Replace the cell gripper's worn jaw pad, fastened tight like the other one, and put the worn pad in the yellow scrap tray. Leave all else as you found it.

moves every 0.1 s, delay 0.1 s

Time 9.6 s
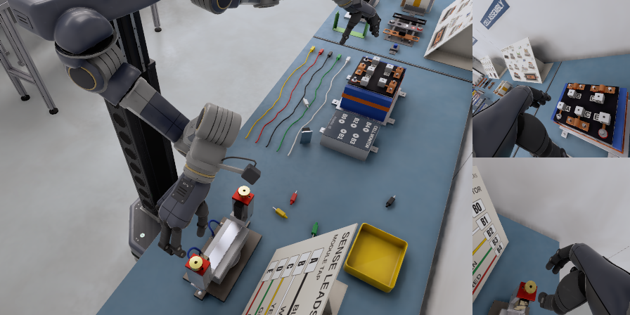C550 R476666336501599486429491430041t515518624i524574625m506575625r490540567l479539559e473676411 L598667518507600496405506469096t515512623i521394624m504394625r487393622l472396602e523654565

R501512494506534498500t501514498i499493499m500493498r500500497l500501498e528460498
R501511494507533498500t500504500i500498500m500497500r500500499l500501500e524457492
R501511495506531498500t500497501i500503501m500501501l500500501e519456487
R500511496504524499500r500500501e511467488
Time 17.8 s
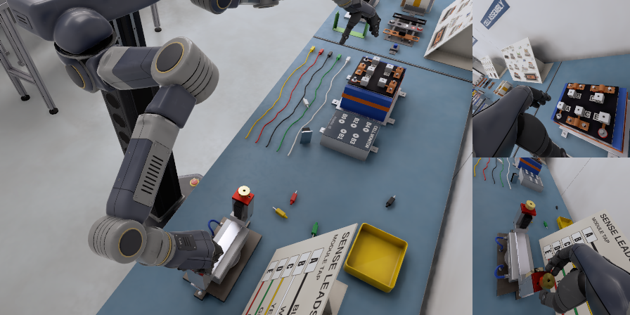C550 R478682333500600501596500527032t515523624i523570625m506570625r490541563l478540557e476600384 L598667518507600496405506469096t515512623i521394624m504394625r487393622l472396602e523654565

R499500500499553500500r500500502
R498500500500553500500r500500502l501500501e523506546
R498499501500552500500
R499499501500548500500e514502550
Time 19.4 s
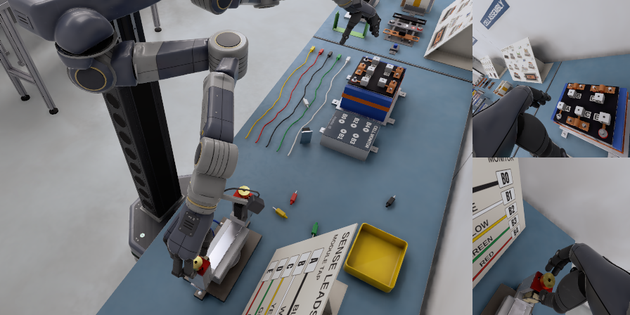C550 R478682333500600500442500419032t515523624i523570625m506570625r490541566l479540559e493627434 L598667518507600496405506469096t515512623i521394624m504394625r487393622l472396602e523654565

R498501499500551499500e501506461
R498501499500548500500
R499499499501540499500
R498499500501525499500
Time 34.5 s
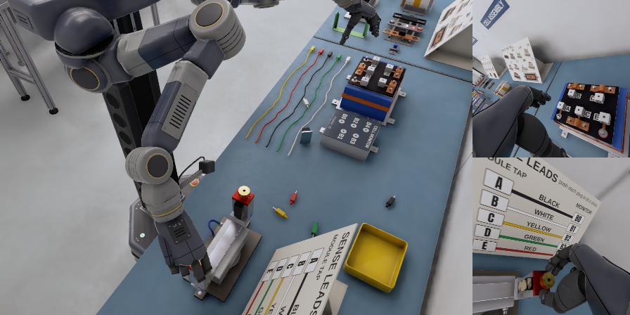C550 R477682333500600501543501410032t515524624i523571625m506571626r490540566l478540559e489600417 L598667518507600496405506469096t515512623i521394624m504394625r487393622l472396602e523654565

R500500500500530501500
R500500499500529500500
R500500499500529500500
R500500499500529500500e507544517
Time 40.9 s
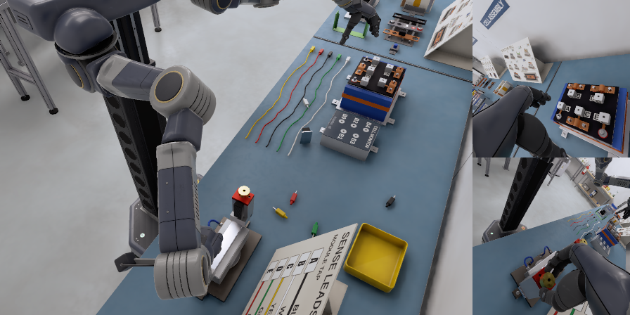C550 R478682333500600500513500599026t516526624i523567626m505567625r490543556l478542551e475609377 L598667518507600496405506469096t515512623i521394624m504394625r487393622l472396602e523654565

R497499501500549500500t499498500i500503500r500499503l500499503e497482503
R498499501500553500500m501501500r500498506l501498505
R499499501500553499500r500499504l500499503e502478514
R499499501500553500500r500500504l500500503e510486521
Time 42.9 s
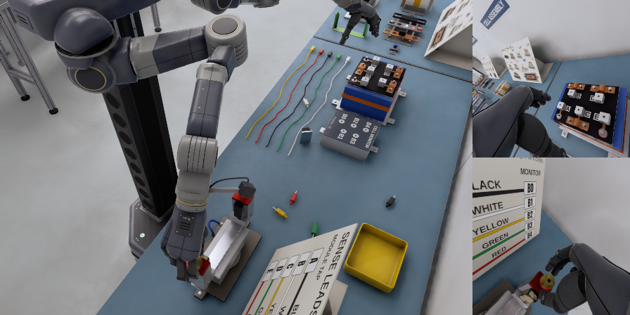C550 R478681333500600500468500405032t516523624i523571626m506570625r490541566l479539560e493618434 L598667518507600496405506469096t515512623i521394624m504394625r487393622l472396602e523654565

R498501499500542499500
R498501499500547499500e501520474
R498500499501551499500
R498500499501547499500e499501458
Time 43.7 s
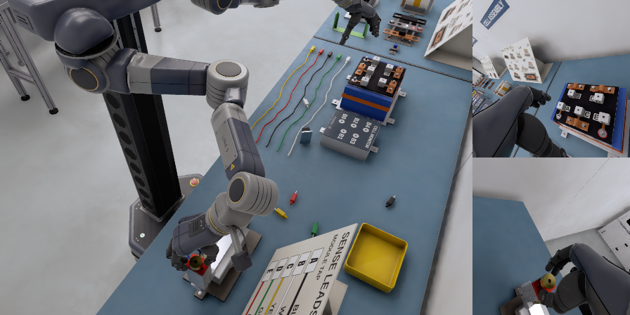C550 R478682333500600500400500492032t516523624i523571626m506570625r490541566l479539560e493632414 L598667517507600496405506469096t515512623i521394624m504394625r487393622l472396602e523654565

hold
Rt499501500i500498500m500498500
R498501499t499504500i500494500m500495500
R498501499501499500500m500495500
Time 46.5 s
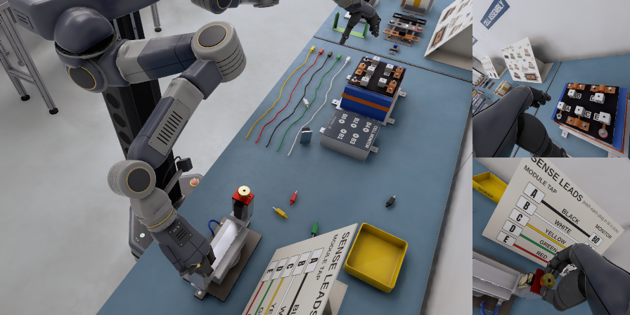C550 R478682333499600500585501447019t516529624i523563625m506563625r490542556l478542551e490607409 L598667518507600496405506469096t515512623i521394624m504394625r487393622l472396602e523654565

R499499499501449500500e485509457
R498499500501449500500t498521493m500491497r500501499
R498500500501450500500e486514468
R498500500501450500500e484504472
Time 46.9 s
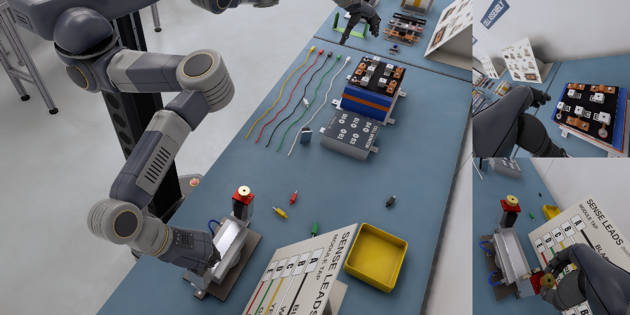C550 R478681333499600499598501522019t516529624i523563625m506563625r490542556l478542551e484611391 L598667518507600496405506469096t515512623i521394624m504394625r487393622l472396602e523654565

R498500500501449500500e481492474
R498500500501449500500e481488478
R498500500500450500500e486494484
R499499499500451501500e492503489
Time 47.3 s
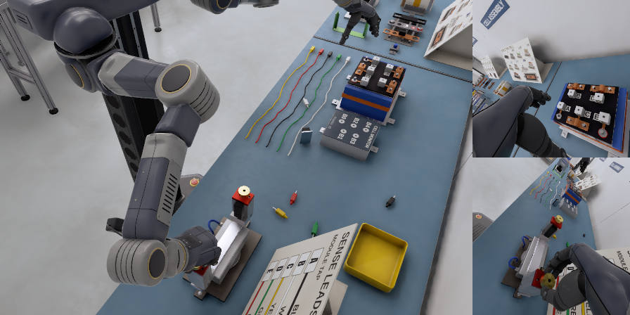C550 R478681333501600499555500584019t515529624i523563625m506563625r490543556l478542551e477609380 L598667518507600496405506469096t515512623i521394624m504394625r487393622l472396602e523654565

R499499499500458501500
R499500500500467501500e501507498
R499500500500482501500
R499499500500494501500
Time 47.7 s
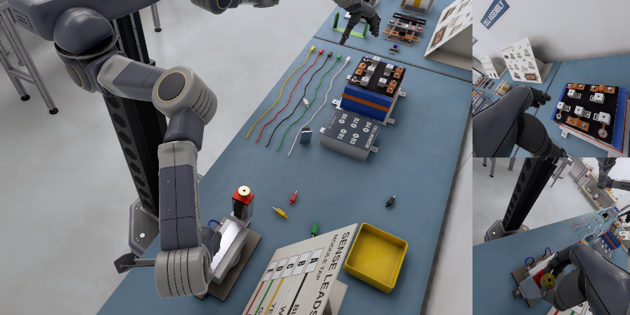C550 R478681333501600499502501600019t515529624i524564625m506563625r490543556l478542551e476610378 L598667518507600496405506469096t515512623i521394624m504394625r487393622l472396602e523654565

hold
hold
Rt499514496i499492498m500493497
R499500500500501501500t499504499i500498499m500498499
Rt500499500i500501500m500501500
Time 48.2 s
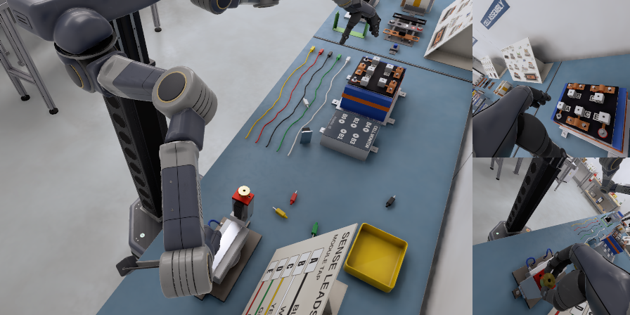C550 R478681333501600499500501600020t515529624i524564625m506564625r490543556l478542551e476610378 L598667518507600496405506469096t515512623i521394624m504394625r487393622l472396602e523654565

R499500500500503501500t500498500i500502500m500502500
R498500500500512501500t500497500i499503500m500503500
R498500500500524500500t500496500i499504500m500505500r500500501
R498499500500538500500t500496500i500504500m500505500r500499502l500499501e495486499
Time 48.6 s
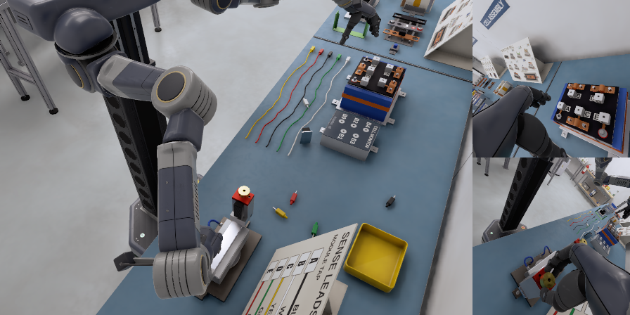C550 R478682333500600499514501599026t515526624i524567625m506567626r490543556l478542551e475610378 L598667518507600496405506469096t515512623i521394624m504394625r487393622l472396602e523654565

R498499500500548500500t500498500r500498506l501498505
R498499501500552500500i500501500r500499504l500498504e499479508
R498499501500553500500l501498504
R499499501500554500500r500498503l500499505e511488521
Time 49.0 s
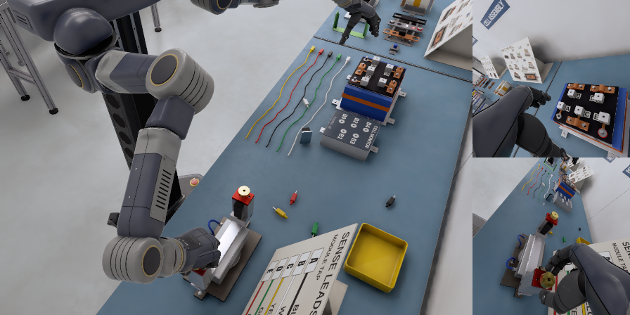C550 R478681333499600499577501564032t515523624i524571625m506571626r490541561l478540555e474602379 L597667518507600496405506469096t515512623i521394624m504394625r487393622l472396602e523654565

R499500501500553500500m501499500r500498504e519498528
R499500501500553500500
R499500500499553500500r500500502e520499539
R498499500499553500500r500501501e523507547
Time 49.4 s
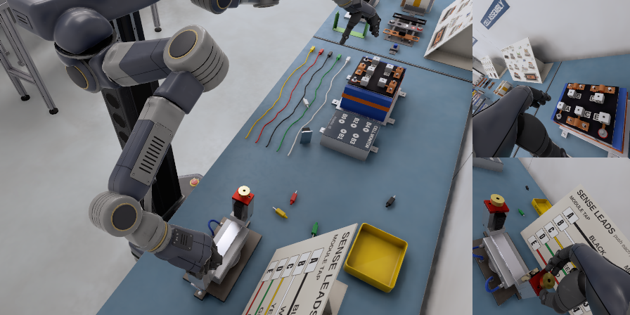C550 R478681333499600500599501486032t515523624i523571625m507570626r490539564l478539559e481599391 L598667518507600496405506469096t515512623i521394624m504394625r487393622l472396602e523654565

R498499501500553500500r500501501
R499500501500551500500r500501501e514501551
R499500500500548500500
R499500500500542501500e508511543
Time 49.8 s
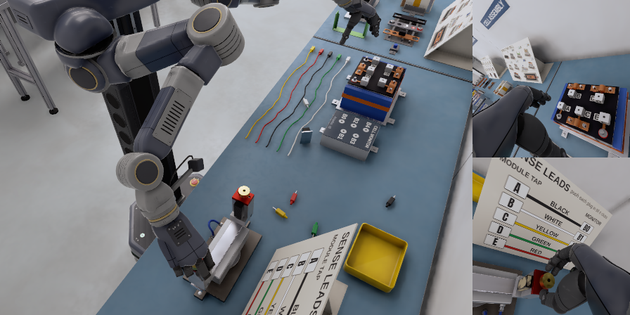C550 R478681333500600501558501419032t515523624i523571625m507570626r490540566l478539559e489600412 L598667518507600496405506469096t515512623i521394624m504394625r487393622l472396602e523654565

R500501500500535501500
R500501500500531501500
R500500499500530501500
R500500499499530500500
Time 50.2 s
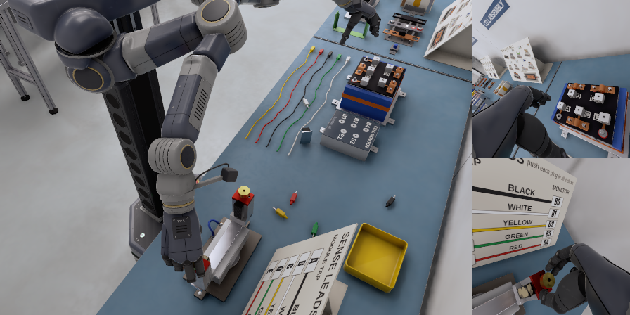C550 R477681333500600502508502400032t515523624i523571625m507570626r490540566l478539559e491604427 L598667518507600496405506469096t515512623i521394624m504394625r487393622l472396602e523654565

R500500499499530500500e507548516
R499500500500531500500e506556511
R498500500500535500500
R498501500500540499500
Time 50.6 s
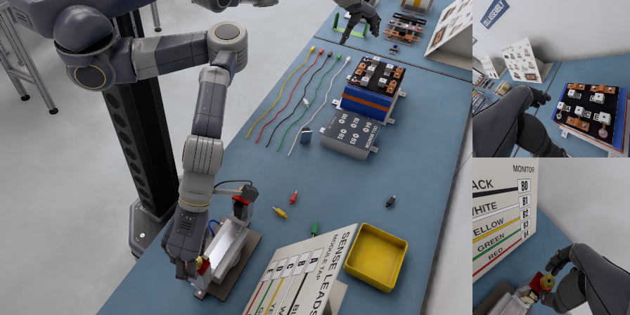C550 R478681333500600500461500408032t515523624i523571625m507570626r490540566l478539559e493622435 L598667518507600496405506469096t515512623i521394624m504394625r487393622l472396602e522653565

R498501499501545499500
R499500499501549499500e501511466
R499500499500550500500
R498499499500544500500e498497460
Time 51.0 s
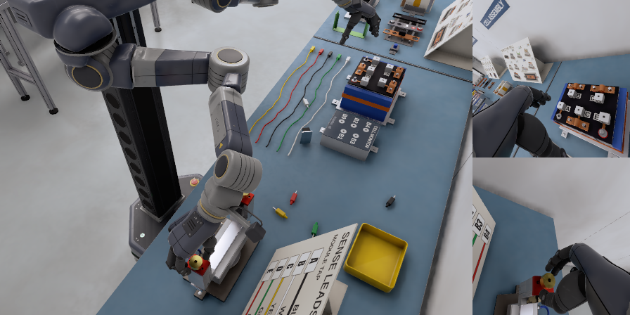C550 R478682333500600500411500455032t515523624i523571625m507570626r490540566l478539559e494632426 L598667518507600496405506469096t515512623i521394624m504394625r487393622l472396602e522653565

R498499499500532499500
R498499500501516498500
hold
hold
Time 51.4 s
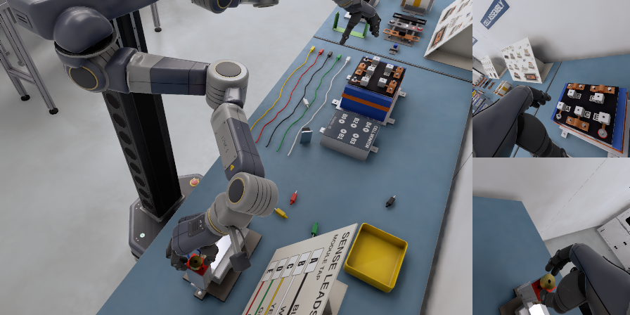C550 R477681333500600500400500493032t515523624i523571625m507570626r490540566l478539559e493632413 L598667518507600496405506469096t515512623i521394624m504394625r487393622l472396602e522653565

hold
Rt500504500i500495500m500494500
R499501499
R499500499500499500500i500495500m500494500
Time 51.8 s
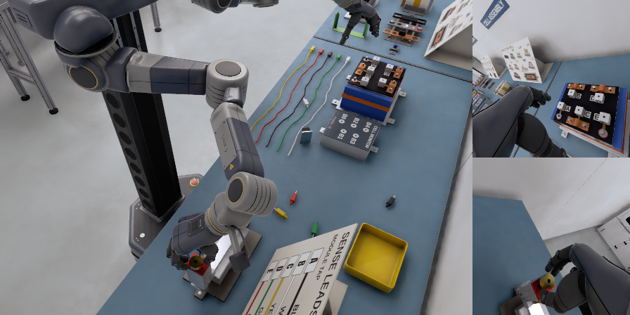C550 R478681333500600500400501492027t515525624i523568625m507567626r490540566l478539559e493631413 L598667518507600496405506469096t515512623i521394624m504394625r487393622l472396602e522653565

R499500500t500503501i500495500
Rt500499500i500495500m500499499
R499500500500499500500t500501500i500499500m500498499
Rt501509498i499496499m499494498r500500499l501500499
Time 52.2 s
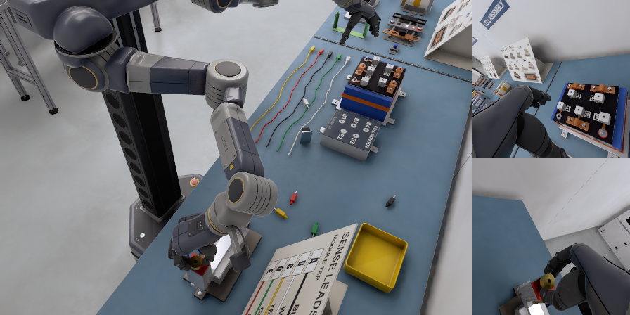C550 R478681333500600500400500492023t515526625i524564626m507565626r490540566l478539559e493632413 L598667518507600496405506469096t515512623i521394624m504394625r487393622l472396602e522653565

R499500500500498500500t501516496i499493498m499491497r500500497l501500497
R499500500500492500500t501516495i499492497
R499500500500483499500t501516495i499491497m500490496r500500497e502501518
R499499500500468499500r500500497l501501497e503498530
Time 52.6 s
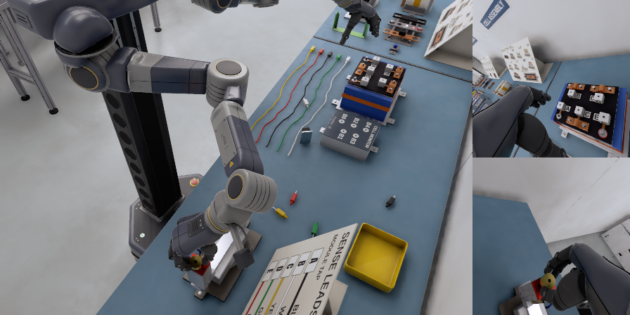C550 R478681333500600500402500482020t516529624i524563625m506564626r490540563l479539557e493632415 L598667518507600496405506469096t515512623i521394624m504394625r487393622l472396602e522653565

R499499500500455500500t501516495i499491497
R499499500500450500500t501519494i499490497m499489496r500500497e500494538
R499499500499451500500t501522493i498488496m499487495r500501497l500500498e499483529
R499499500499457500500l500500498e499470519
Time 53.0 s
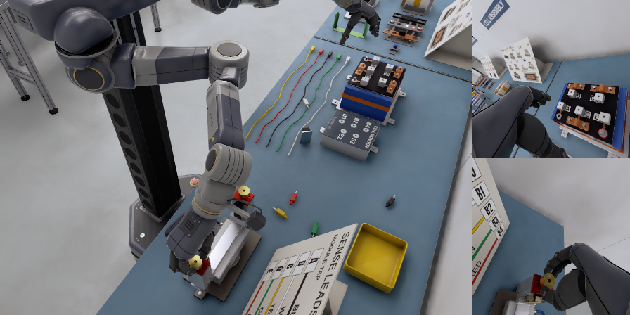C550 R478681333501600501434501425019t516529624i524563625m506563625r490540560l479540554e494631430 L598667518507600496405506469096t515512623i521394624m504394625r487393622l472396602e523654565

R499499500499463500500r500501497e498461506
R499499500500465500500l500501498
R499499500500467500500
R498499500500468500500r499501499e498478488
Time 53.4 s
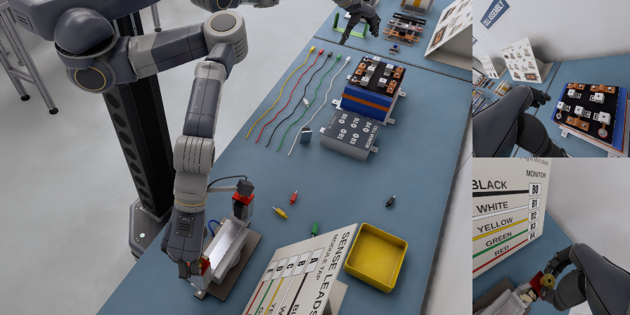C550 R478681333500600501486501401019t516529624i524563625m506563625r490541557l479540552e493615433 L598667518507600496405506469096t515512623i521394624m504394625r487393622l472396602e523654565

R498499500500469500500e500492485
R498499500500467500500
R498499500500463499500
R498499500500459499500
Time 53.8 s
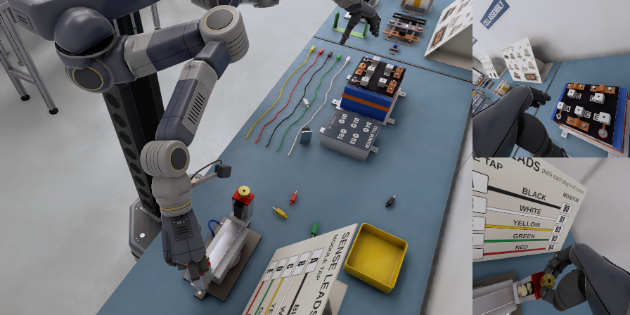C550 R478681333499600501535501407019t516529624i524563625m506563625r490542556l478541551e492608426 L598667518507600496405506469096t515512623i521394624m504394625r487393622l472396602e523654565

R498499500500455499500e494499454
R498499500500450500500t500523492m500489495r500501499l500501500
R498499500500448500500e487503449
R498500500501449499500
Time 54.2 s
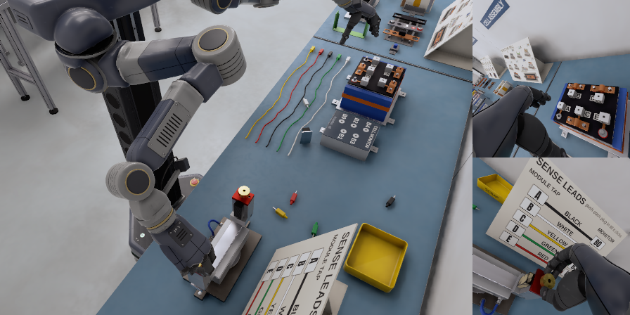C550 R478681333498600499588501453019t515528624i524563625m506563625r490542556l478541551e490608408 L598667518507600496405506469096t515512623i521394624m504394625r487393622l472396602e523654565

R498499499501456499500e486508461
R498499499501465500500
R498498500501480500500
R498496500
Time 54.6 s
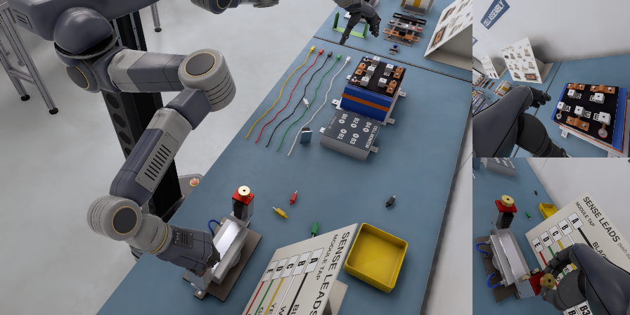C550 R478681333499600499599501511019t515529624i524563625m506563625r490543556l478542551e485611392 L598667518507600496405506469096t515512623i521394624m504394625r487393622l472396602e523654565

R498493500
R498492500
R498494500
hold
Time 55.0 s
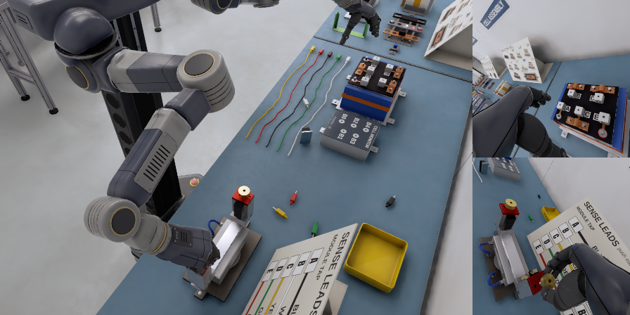C550 R478678333499600500599501513019t514529624i524562625m506563626r490543556l478542551e484611391 L598667518507600496405506469096t515512623i521394624m504394625r487393622l472396602e523654565

hold
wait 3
R499499501
hold
R498499501
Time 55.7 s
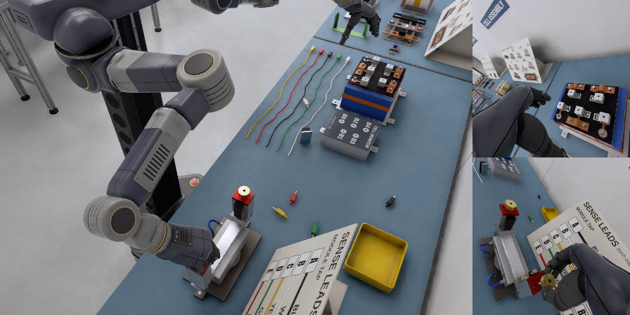C550 R478678333499600500599501513019t514529624i524562625m506563626r490543556l478542551e484610391 L598667518507600496405506469096t515512623i521394624m504394625r487393622l472396602e523654565

hold
hold
R501496504500501500500
R505493509500503500500e504492512
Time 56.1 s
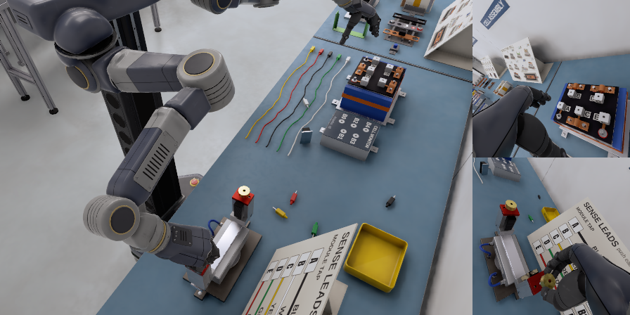C550 R478678333499600500599501512019t514529624i524562625m506563626r490543556l478542551e484610391 L598667518507600496405506469096t515512623i521394624m504394625r487393622l472396602e523654565

R511495520500510500500e510489528
R517499531500519500500t503523492e515491546
R521501538500524500500e515492560
R523502542500526500500e510493569
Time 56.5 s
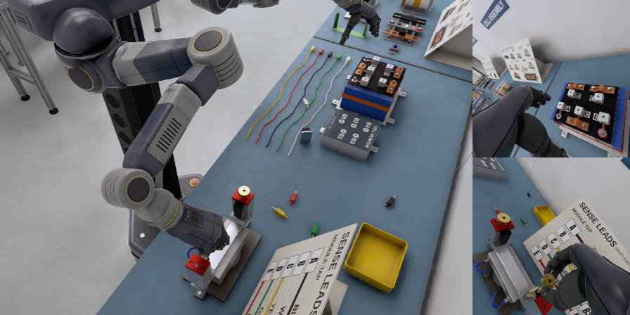C550 R484677344499600500600501491019t514529624i524562625m506563626r490543556l478542551e489607404 L598667517507600496405506469096t515512623i521394624m504394625r487393622l472396602e523654565

R522507542500528500500
R520514539500528500500e500517577
R514527528500518500500e500530555
R508538515e502529524
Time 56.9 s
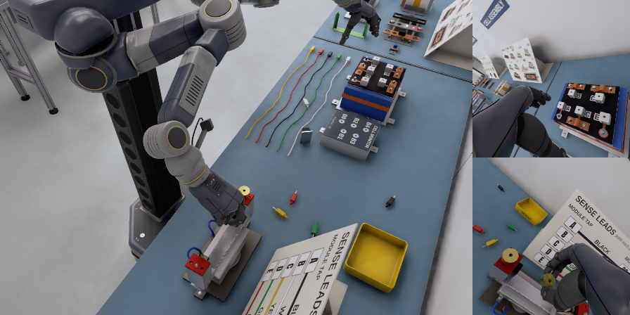C550 R494682362499600500588501453019t515529624i524563625m506563626r490543556l478542551e491608437 L598667518507600496405506469096t515512623i521394624m504394625r487393622l472396602e523654565

R503541505500501500500e503524504
R500537500e503523497
R498527500e502520497
R498517501e501512497
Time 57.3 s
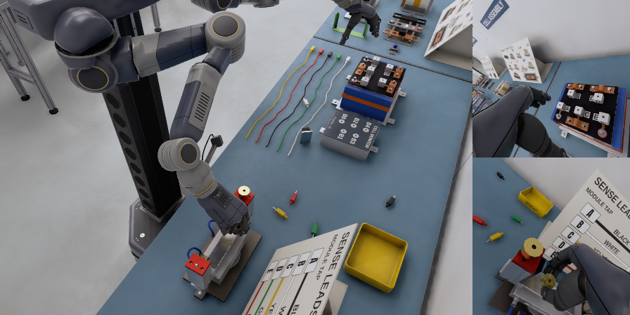C550 R495699364499600500587501450019t515529624i524563625m506563626r490543556l478542551e492620441 L598667517507600496405506470096t515512623i521394624m504394625r487393622l472396602e523654565

R499511501
R499508501
R498505500
R499501499500500499500
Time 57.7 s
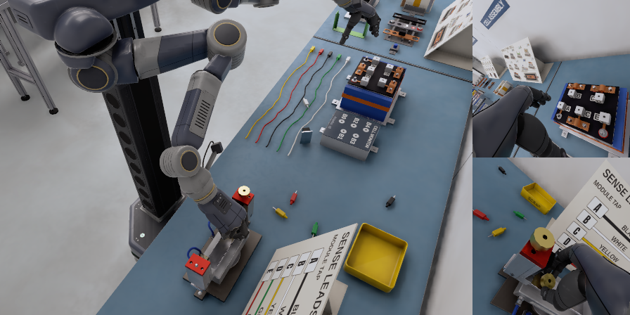C550 R495704364499600500587501451019t515529624i524563625m506563626r490543556l478542551e492624441 L598667518507600496405506469096t515512623i521394624m504394625r487393622l472396602e523654565

hold
hold
Rt502517495i498491497m500491497
Rt501506499i499497499m500497499
Rt500499500i500501500m500501500
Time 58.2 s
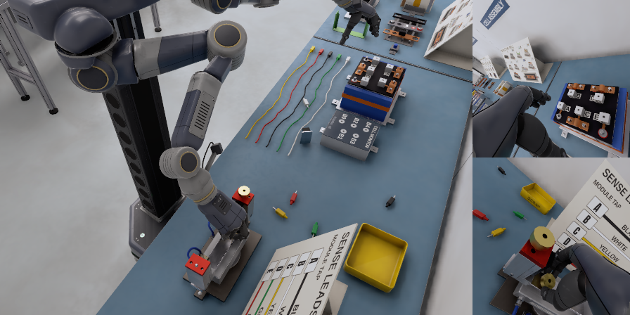C550 R495704364500600500587500450019t515529624i524563625m506563626r490543556l478542551e492625440 L598667518507600496405506469096t515512623i521394624m504394625r487393622l472396602e523654565

Rt500498500i500502500m500502500
Rt500497500i500503500m500503500
R499499500t500497500i500504500m500504500
R499493500t500489500i500512500m500512500r500500503l501498502
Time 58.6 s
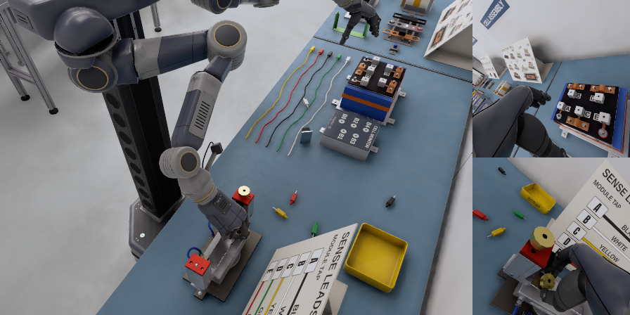C550 R495704364500600500587500451025t515526624i524565625m506566626r490543556l478542551e492624441 L598667518507600496405506469096t515512623i521394624m504394625r487393622l472396602e523654565

R498485500t500486500i500515500m500515499r500499504l501497503
R498472500t500489500r500498507l500499504e498481503
R498460499r500499504l500499503e497472505
R494455492i500502500m500502500r500500504l500500502e497471497
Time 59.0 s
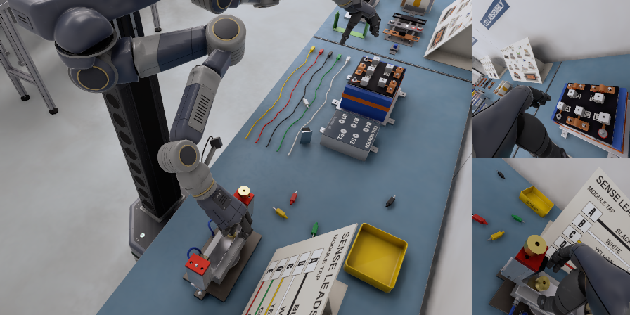C550 R495697364500600500587500451051t515513624i524580625m506580625r490541560l478539554e492620442 L598667518507600496405506469096t515512623i521394624m504394625r487393622l472396602e523654565

R489457483i500501500r500500502l501500502e499475486
R481471470r500500502e503486467
R475487459r500500502l501500502e505496451
R473497454l500500502e502502443
